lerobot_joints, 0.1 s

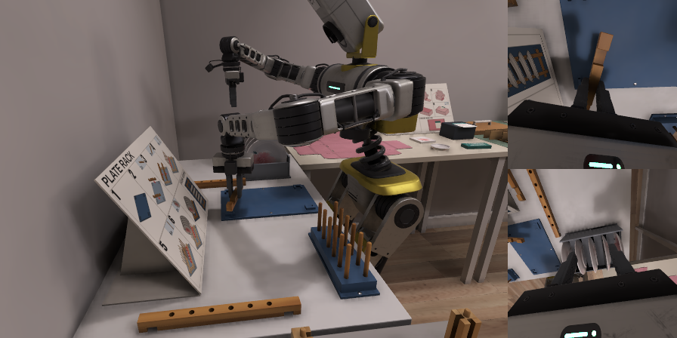R joints 108 70 -85 109 -76 109 44, 381 -330 282, 0 0 -100, -5 -100 0, 59. L joints 85 21 -99 94 -95 80 -36, 433 48 67, 0 0 -100, -94 34 0, 15. Torso joints 401. Base. Camera 518 854 447, -16 -92 -35, -98 19 -3
{"right_j1.pos": 108.4, "right_j2.pos": 69.9, "right_j3.pos": -85.4, "right_j4.pos": 108.8, "right_j5.pos": -76.4, "right_j6.pos": 108.6, "right_j7.pos": 44.1, "right_grip.pos": 54, "left_j1.pos": 85.1, "left_j2.pos": 21.5, "left_j3.pos": -98.7, "left_j4.pos": 94.1, "left_j5.pos": -95.5, "left_j6.pos": 80.1, "left_j7.pos": -36.5, "left_grip.pos": 14, "t1.pos": 401.3, "forward.pos": 0.0, "left.pos": 0.0, "turn_left.pos": 0.0}

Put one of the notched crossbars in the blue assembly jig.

{"right_j1.pos": 108.4, "right_j2.pos": 69.9, "right_j3.pos": -85.4, "right_j4.pos": 108.8, "right_j5.pos": -76.3, "right_j6.pos": 108.6, "right_j7.pos": 44.1, "right_grip.pos": 54, "left_j1.pos": 84.7, "left_j2.pos": 13.1, "left_j3.pos": -97.3, "left_j4.pos": 86.5, "left_j5.pos": -94.7, "left_j6.pos": 81.4, "left_j7.pos": -24.6, "left_grip.pos": 0, "t1.pos": 401.3, "forward.pos": -0.1, "left.pos": 0.1, "turn_left.pos": 0.0}
